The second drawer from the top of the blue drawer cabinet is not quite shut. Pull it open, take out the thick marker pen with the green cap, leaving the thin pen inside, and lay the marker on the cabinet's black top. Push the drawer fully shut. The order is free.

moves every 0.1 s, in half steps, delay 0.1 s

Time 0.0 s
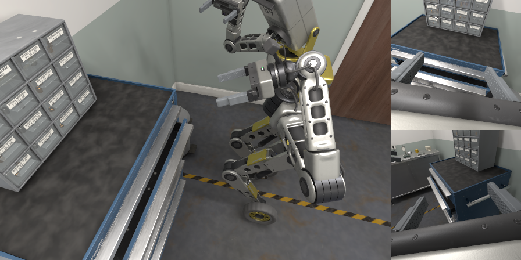C548 R515598490437516424422489562110e549659551 L514596369407535504510513599110e578631321

hold
R500496500 L500496500
R500486500e500486500 L500486500e500486500
R500474500e502474499 L500474500e502474499
R500462500e502462499 L500462500e502462501
R500452500e498452501 L500452500e496452499
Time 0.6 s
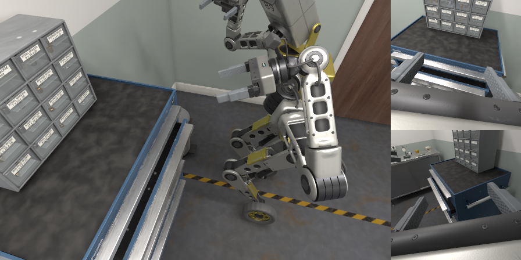C548 R515592490437516424422489562110e549653551 L514591369406535504510513599110e577626321

R500446500e494446502 L500446500e489446499
R500452500e496452501 L500452500e491452498
R500458500e500458500 L500458500e498458501
R500458500e500456500 L500456500e500456500
R500460500e500460500 L500458500e502458499
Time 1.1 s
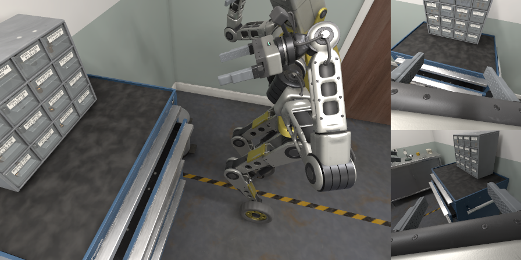C548 R515579490437516424422489562110e548640551 L514578369407535504510513599110e576613321

R500462500e500462500 L500460500e500460500
R500464500e502464499 L500464500e502464499
R500460500e502460499 L500462500e502462499
R500456500e500456500 L500458500e500458500
R500456500e500456500 L500456500e500456500
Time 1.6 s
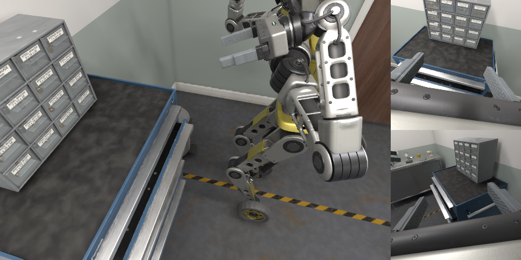C548 R515568490437516424422489562110e549629551 L514567369406535504510513599110e576602321

R500458500e500458500 L500458500e502456499
R500464500e504464499 L500464500e506462500
R500476500e506476498 L500474500e513472503
R500488500e504490499 L500488500e511486501
hold
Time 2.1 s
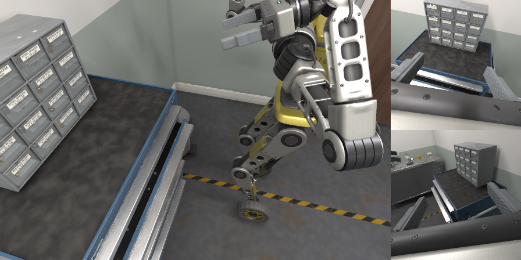C548 R515561490437516424422489562110e549621551 L514559369407535504509513599110e578594321

hold
hold
hold
L484510494496500495464
L465524485492498488500
L446540476488498480500
